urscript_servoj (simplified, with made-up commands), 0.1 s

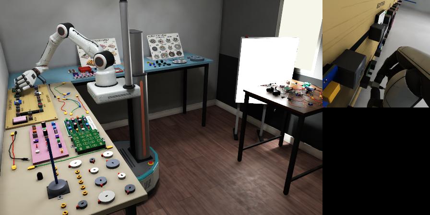R joints 48 50 90 -75 -92 -7, 675 -291 901, 92 6 -39, -7 100 1, 1, tips 25 50 154, 26 81 157, 9 64 89, -14 61 79, -31 60 72. Torso joints 529. Base. Camera 519 1828 1516, -41 -83 -39, -89 45 -2
servoj([0.8386, 0.8798, 1.5652, -1.3098, -1.6088, -0.1220])
rq_move(253)
set_thumb([0.025, 0.050, 0.154])
set_index([0.026, 0.081, 0.157])
set_middle([0.009, 0.064, 0.089])
set_ring([-0.014, 0.061, 0.079])
set_little([-0.031, 0.060, 0.072])
set_torso([0.529])
set_base([0.000, 0.000, 0.0000])

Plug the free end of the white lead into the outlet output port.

servoj([0.8391, 0.8840, 1.5634, -1.3094, -1.6086, -0.1248])
rq_move(254)
set_thumb([0.028, 0.068, 0.146])
set_index([0.029, 0.063, 0.147])
set_ring([-0.015, 0.062, 0.079])
set_little([-0.030, 0.059, 0.072])
set_base([0.000, 0.000, -0.0001])
